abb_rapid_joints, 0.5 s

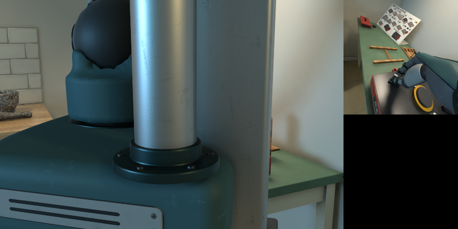R joints 81 52 95 -11 22, 189 -646 106, 24 -11 -96, -14 -99 8, 0, tips 16 40 124, 22 54 125, 5 55 125. Torso joints 728. Base. Camera -147 448 383, 28 -94 -19, -96 -28 -1
MoveAbsJ [81.0,52.1,94.8,-10.7,21.7], vmax, fine, tool0;
g_MoveTo 0.0;
Set_thumb [16.4,39.8,124.3];
Set_index [22.1,53.8,125.4];
Set_middle [5.0,54.5,124.9];
Set_torso [728.1];
Set_base [0.0,0.0,0.0];

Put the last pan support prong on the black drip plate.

MoveAbsJ [81.0,53.0,94.5,-11.3,21.7], vmax, fine, tool0;
Set_thumb [19.5,59.5,116.6];
Set_index [20.0,40.1,119.5];
Set_middle [5.0,47.3,121.4];
Set_base [0.1,0.0,0.0];
